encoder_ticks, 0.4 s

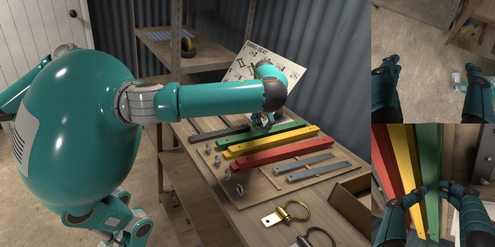R joints 108 72 -84 90 -90 96 149, 541 -345 874, -9 -28 -96, 30 91 -29, 17, tips 0 -18 143, 12 17 145, -12 17 145. L joints -36 18 8 126 -149 37 -100, 163 372 583, 51 0 -86, 0 -100 0, 126, tips 0 75 145, 12 -74 147, -12 -74 147. Torso joints 395. Base. Camera -251 -755 1441, 56 62 -55, 75 -66 3
3280,2872,1097,3071,1021,3138,3747,17,0,-18,143,12,17,145,-12,17,145,1633,2250,2143,3487,353,2469,906,126,0,75,145,12,-74,147,-12,-74,147,395,0,0,2048

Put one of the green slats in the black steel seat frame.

3315,2885,1091,3082,1042,3161,3747,3,0,12,127,12,-5,136,-12,-4,136,1633,2250,2143,3487,354,2469,905,126,0,75,145,12,-74,147,-12,-74,147,395,0,0,2048
